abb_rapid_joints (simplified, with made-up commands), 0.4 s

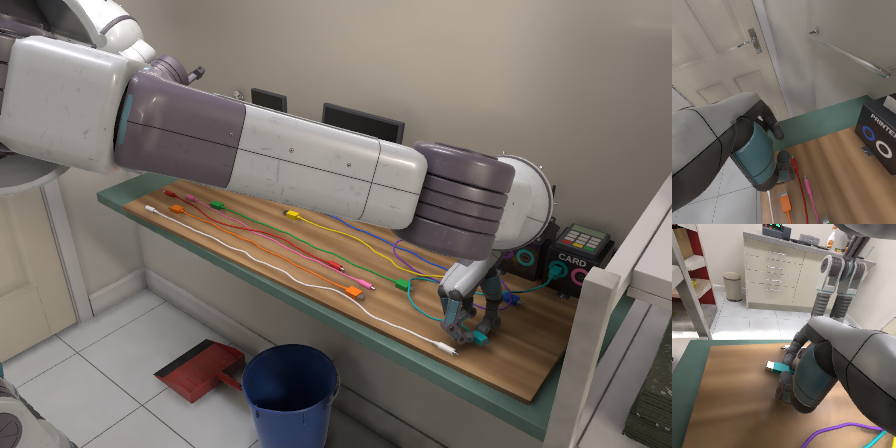R joints 75 50 -92 67 -83 104 49, 559 -502 16, -15 -30 -94, -90 44 1, 2, tips 23 42 133, 28 73 136, 9 56 78. L joints 109 50 -128 122 -123 96 -2, 558 330 148, 28 4 -96, 9 -100 -2, 11, tips 24 -36 133, 26 -81 135, 8 -54 93. Torso joints 557. Base. Camera -224 -839 730, 66 55 -51, 64 -77 0
T_ROB_R: MoveAbsJ [75.0,50.3,-92.0,66.5,-82.8,104.1,48.9], v10, fine, tool0;
T_ROB_R: g_MoveTo 1.8;
T_ROB_R: Set_thumb [23.2,42.2,132.6];
T_ROB_R: Set_index [27.8,72.6,135.7];
T_ROB_R: Set_middle [8.9,56.1,78.2];
T_ROB_L: MoveAbsJ [108.6,49.6,-128.5,121.7,-122.6,96.2,-1.8], v10, fine, tool0;
T_ROB_L: g_MoveTo 11.3;
T_ROB_L: Set_thumb [24.1,-35.9,133.3];
T_ROB_L: Set_index [26.4,-80.6,135.2];
T_ROB_L: Set_middle [8.4,-54.4,92.7];
Set_torso [557.1];
Set_base [0.0,0.0,0.0];

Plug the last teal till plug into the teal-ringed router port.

T_ROB_R: MoveAbsJ [78.5,52.4,-94.3,75.0,-88.7,107.3,42.5], v100, fine, tool0;
T_ROB_R: g_MoveTo 0.0;
T_ROB_R: Set_thumb [27.2,61.5,122.8];
T_ROB_R: Set_index [31.0,52.9,123.8];
T_ROB_R: Set_middle [9.0,55.6,78.4];
T_ROB_L: MoveAbsJ [108.6,49.6,-128.5,121.7,-122.5,96.2,-1.8], v10, fine, tool0;
T_ROB_L: g_MoveTo 11.0;
T_ROB_L: Set_thumb [24.3,-36.4,132.5];
T_ROB_L: Set_index [26.4,-80.7,135.3];
T_ROB_L: Set_middle [8.4,-54.5,92.8];
